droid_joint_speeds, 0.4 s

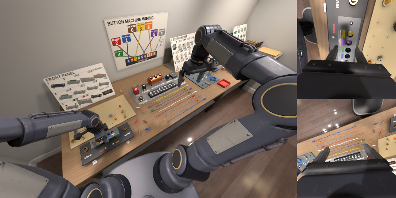R joints 25 2 19 82 -21 94 -8, 380 -367 355, 0 0 -100, 0 100 0, 110. L joints -3 22 10 127 -36 42 -34, 346 163 86, 0 0 -100, 97 25 0, 53. Torso joints 493. Base. Camera 46 -25 704, 62 -20 -75, -31 -95 0

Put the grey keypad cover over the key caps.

[0.00, 0.00, 0.00, 0.00, 0.00, 0.00, 0.00, 0.00, -0.05, 0.04, -0.06, 0.05, -0.16, -0.14, 0.14, 0.60, 0.000, 0.000, 0.000, 0.000]
